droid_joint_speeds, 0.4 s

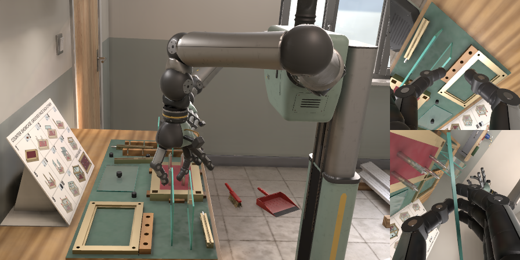R joints 77 74 -114 117 -4 40 12, 407 -121 176, 2 97 -22, -61 19 77, 0, tips 0 -8 144, 23 8 146, 0 8 146, -23 8 146. L joints 128 65 -127 114 -82 13 -11, 457 385 219, 0 -1 -100, 82 57 0, 26, tips 0 23 145, 23 -102 129, 0 -21 146, -23 -99 132. Torso joints 793. Base. Camera 479 1323 656, -7 -95 -32, -100 6 5

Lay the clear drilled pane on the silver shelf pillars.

[-0.34, -0.10, -0.06, 0.10, 0.71, -0.30, 0.35, 1.00, 0.000, 0.000, 0.000, 0.000, 0.000, 0.000, 0.000, 0.000, 0.000, 0.000, 0.000, 0.000, 0.01, 0.00, 0.00, 0.00, -0.01, 0.01, 0.00, 0.80, 0.000, 0.000, 0.000, 0.000, 0.000, 0.000, 0.000, 0.000, 0.000, 0.000, 0.000, 0.000, -0.004, 0.000, 0.000, 0.000]
